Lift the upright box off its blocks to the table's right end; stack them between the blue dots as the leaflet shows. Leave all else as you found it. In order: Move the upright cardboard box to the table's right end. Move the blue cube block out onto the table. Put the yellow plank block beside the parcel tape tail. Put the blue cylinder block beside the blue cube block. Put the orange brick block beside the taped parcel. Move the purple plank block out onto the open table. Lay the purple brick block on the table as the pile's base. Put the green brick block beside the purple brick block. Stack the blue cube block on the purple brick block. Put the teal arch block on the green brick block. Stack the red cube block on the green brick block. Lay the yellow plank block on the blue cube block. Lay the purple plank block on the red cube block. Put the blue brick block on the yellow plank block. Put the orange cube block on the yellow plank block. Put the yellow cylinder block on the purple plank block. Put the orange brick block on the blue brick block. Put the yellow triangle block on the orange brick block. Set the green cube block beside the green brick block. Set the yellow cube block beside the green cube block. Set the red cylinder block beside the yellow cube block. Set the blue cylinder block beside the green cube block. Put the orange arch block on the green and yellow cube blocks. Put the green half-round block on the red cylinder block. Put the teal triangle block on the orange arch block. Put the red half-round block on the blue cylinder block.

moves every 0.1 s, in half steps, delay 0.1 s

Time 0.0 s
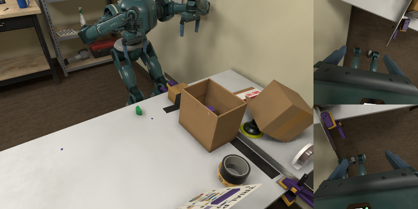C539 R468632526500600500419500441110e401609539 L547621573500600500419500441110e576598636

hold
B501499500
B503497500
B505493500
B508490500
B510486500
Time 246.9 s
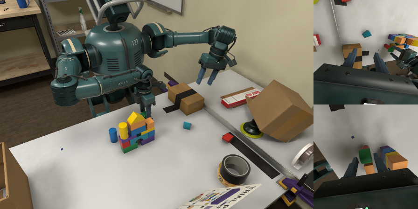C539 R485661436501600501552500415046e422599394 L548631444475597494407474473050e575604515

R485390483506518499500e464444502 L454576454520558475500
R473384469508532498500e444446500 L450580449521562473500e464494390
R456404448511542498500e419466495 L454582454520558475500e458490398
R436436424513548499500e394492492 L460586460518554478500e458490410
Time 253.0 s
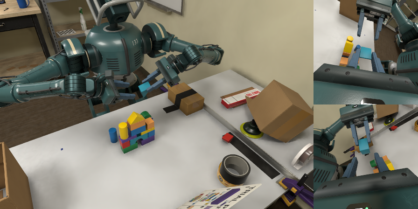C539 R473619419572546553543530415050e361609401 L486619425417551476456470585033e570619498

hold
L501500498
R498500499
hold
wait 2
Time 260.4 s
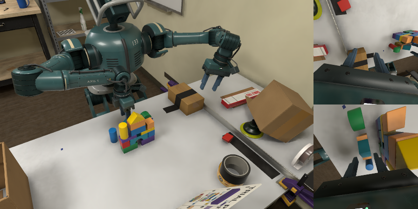C539 R464656423500600501551501414046e396590393 L555635439477597497404477486050e574603513

R475394463510540500500e445464520 L550566418504570476500
R457420436513552499500e421490519 L552564417504572476500
R441452413514560497500e410516518 L552568417503570475500
R431478399514560497500e410530518 L549574422504564476500
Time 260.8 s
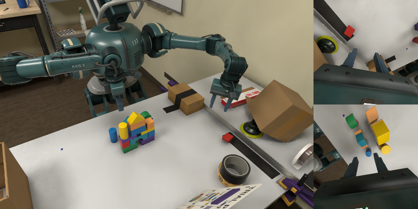C539 R459635415502600507527506404046e384583397 L565648422494599509407491535050e567605492

R428492397514558497500e423530520 L543576438502552480500
R427498394514558500500 L531568463501534488500
R430496398514558500500 L515548486499514494500
R431494396513558499500 L507526497
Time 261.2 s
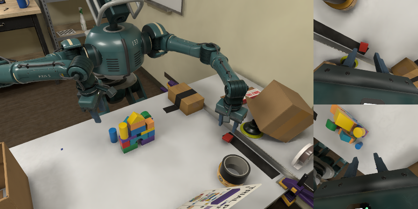C539 R444632394508598516485517403046e367589401 L574663410510599511425500567050e559609479

R432492397513560499500
R437490405513562499500 L501500498498500499500
R449490423513558499500
R468490448510546500500e495498504 L500500500
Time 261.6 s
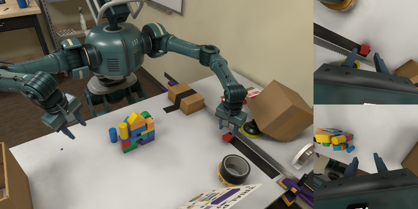C539 R430630373517596520446527420046e360594403 L574666410512599511427501568050e559611479

R485494473507530500500e498494503
R495496489503514499500
R499500497
hold
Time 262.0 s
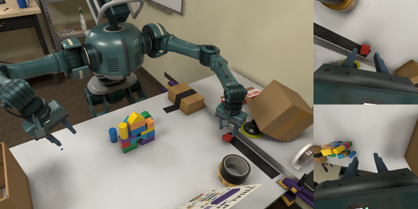C539 R426628366523595521429531437046e359594404 L574666410512599510427502568050e559611479

hold
hold
L502524504
L504550508501500498500e504518505
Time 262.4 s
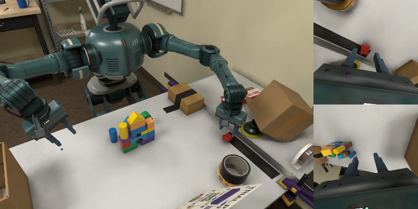C539 R426628366523595521429531437046e359594404 L574667410512599510427502568050e559611479

L508566510e503522502
L507560507
L507550505
L505536503
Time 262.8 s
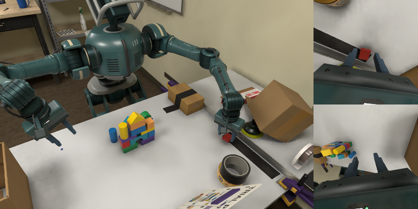C539 R426629366523595521429531437046e359594404 L576678411513599511427502568050e560615480

L503520502
hold
L500500500
hold
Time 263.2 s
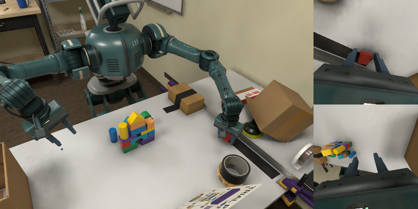C539 R426628366523595521429531437046e359594404 L576683412513599511427502568050e560618480

R500500500500500500504 L500500500500500500460
L500500500500500500460
L500500500500500500460
L500500500500500500463
hold
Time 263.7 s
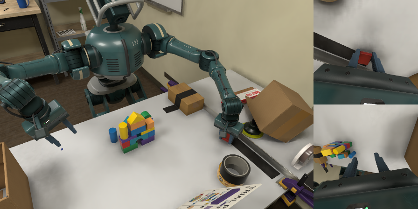C539 R426628366523595521429531437050e359594404 L576683412513599511427502568033e560618480

hold
R502500501498500499500 L500496500
R517498507494490491500 L498482499
R535494517489478478500 L496462499497502501500
R555490526482466466500 L480438501491504506500
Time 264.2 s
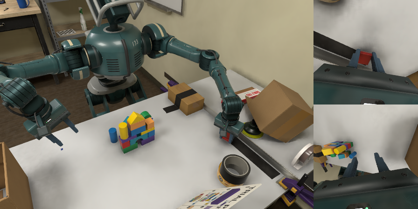C539 R428628367526595520433532433050e359595404 L576680412513599511427502568033e560617480

R571484535477458455500e482510509 L460422502481506514500
R579482540475452451500 L430420500467508523500
R578482542475452449500 L405424500456512533500
R578484542475450449500 L391424503449514538500
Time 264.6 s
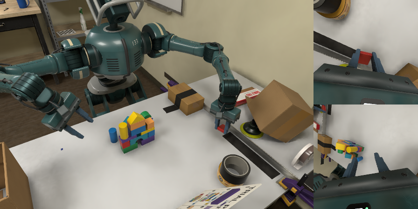C539 R445625375552584517474535410050e355598406 L563663412498599488430507572033e568612494

R580480543475450449500 L388422503448514540500
R579480545475450449500 L388420503448514540500e523514572
R577480546475450449500 L388420503448514540500e518514569
R576480548473450447500 L388416503448516540500
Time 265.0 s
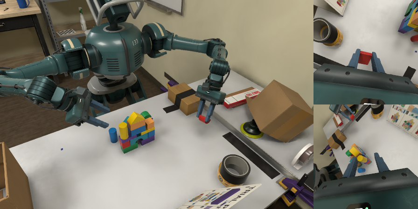C539 R459621383570567525514522403050e355601405 L543649412473587458434515574033e573614506

R575480547474452450500e525514481 L390418504449516538500
R573480546475452449500e540514474 L390414504448514540500
R572480547475452449500e550520469 L392414508448514540500
R576486552475454451500e560536466 L397416509449514538500
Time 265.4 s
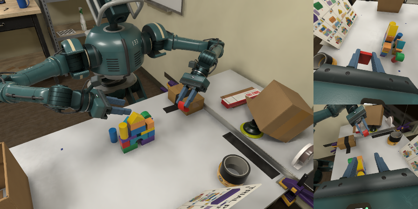C539 R476617395579543544553488416050e364605399 L517629413446552434436526573033e575619517

R578492556478458458500e571548464 L405420507452514535500
R566504548487474474500e564550474 L425438506462510527500e497524498
R549510534495488487500 L448456505474508521500e494522491
R524506519 L473476503486504510500e496516495
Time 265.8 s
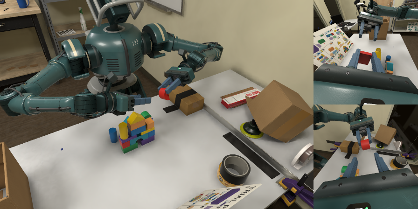C539 R489616404577532556564468430050e375613394 L503616415434522428436533569033e574624518

R508504506498500499500
hold
R500500500
R502500504
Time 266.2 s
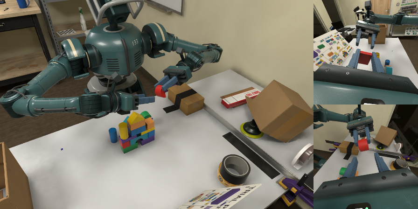C539 R491617405577531556564467431050e377614393 L501614415433518428436534569033e574626517

R517506517501498496500e514522497
R533512533502496494500e526528494
R544518538501498496500
R544516535
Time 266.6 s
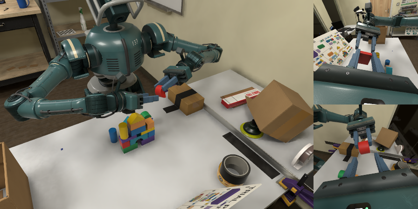C539 R497619411577529557564465432050e382618392 L501615415433518428436534569033e574626517

R537512528
R527510521
R515506510
hold
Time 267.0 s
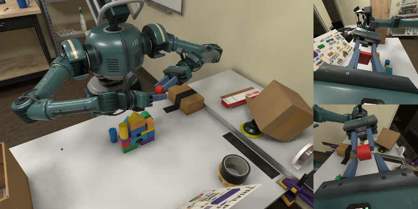C539 R503621415577529557564465432050e386619391 L501614415433518428436534569033e574626517

hold
R500500500
R500500500501500498460
R500500500501500498460
R500500500500500500460
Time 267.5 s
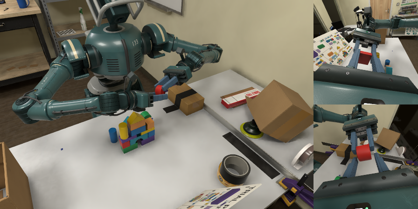C539 R503621415577528557564465431045e387619391 L501614415433518428436534569033e574626517

R500500500500500500460
hold
hold
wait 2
L500500500500500500514
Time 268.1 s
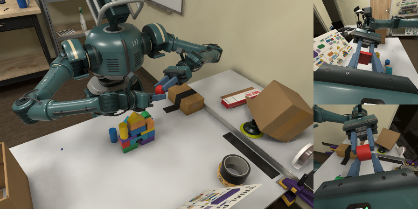C539 R503621415577528557564465431033e387619391 L501614415433518428436534569033e574626517

L500500500500500500512
hold
hold
L509498511
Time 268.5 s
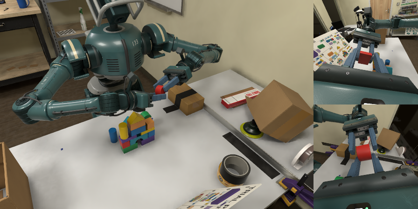C539 R503621415577528557564465431033e387619391 L501614415433518428436534569047e574626517

L526494530
L547492547506496502500
L563496556519490504500
L570504551535478505500
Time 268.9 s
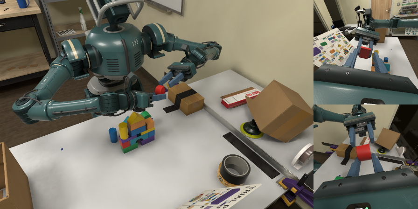C539 R503621415577528557564465431033e387619391 L510613423435521427433529568045e575624529

L564514537550470508500e501446554
R496504499496502509500 L559524527560462508500
R487510498490506522500 L559528524565460508500
R470518498481512538500 L559528527565460508500
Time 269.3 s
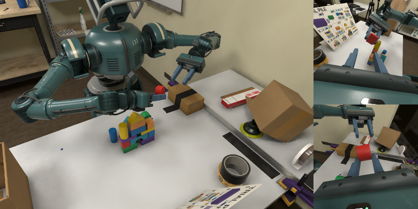C539 R502622415576532556564466431033e387618391 L521617429449544426419503558045e575616537

R443524497474516552500 L558524528564460510500
R417526496468520563500e465402515 L557524530564460510500
R400524494466522567500e466406520 L557524530564460510500
R390520494468520568500e472420522 L556522531564460510500
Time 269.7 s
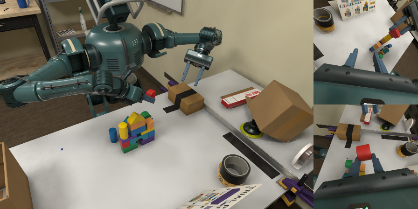C539 R486627414559573534566479428033e379598394 L535622436466575444406474523045e576610534

R382518494468520568500 L555520533565462508500
R380516495468520568500 L552520534563462507500
R380514495467520569500 L549520534562462509500e499478463
R391534495468520568500 L543516530553468508500e498482467
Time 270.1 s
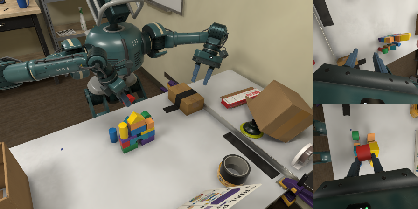C539 R462631413521597507562493422033e376586398 L546627443472592473407467482045e576606526

R406566496470520564500 L533512523540476506500e498488474
R432596497475516553500 L518508513525486503500e499494484
R460608499483510539500
R480598501488506524500e550520481 L503500499
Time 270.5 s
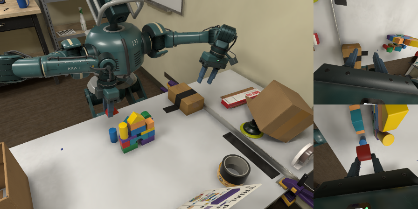C539 R447648412483598489553499415033e385584396 L550628447472595489412470465045e576604522

R490578500495502511500e534522487 L500500500500500500500
R497550501e517518493
R500522500 L500500500
R500506500500500500500
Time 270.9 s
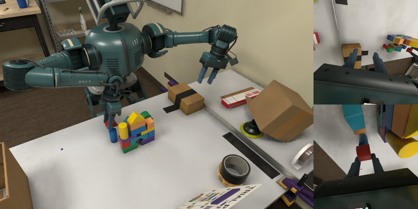C539 R446660412478597487553500415033e389587394 L550628447472595489412470465045e576604522

hold
hold
R500518500
R500534500501500498500
R500536500
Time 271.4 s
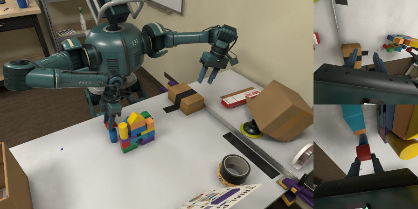C539 R446661412478597486552500415033e390588394 L550628447472595489412470465045e576604522

R500524500
R499512502
hold
hold
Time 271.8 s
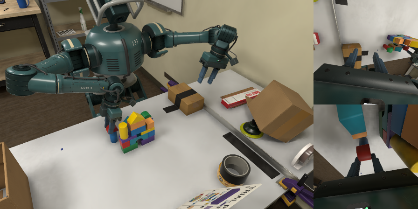C539 R446666412478597487553500415033e390591393 L550628446472595489412470465045e576604522

hold
R501500498500500500514
R501500498500500500513
hold
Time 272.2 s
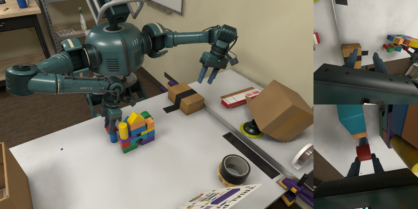C539 R446666412479597487553500415038e390591393 L550628446472595489412470465045e576604522

hold
R503488502
R507468505
R506442499503506499500
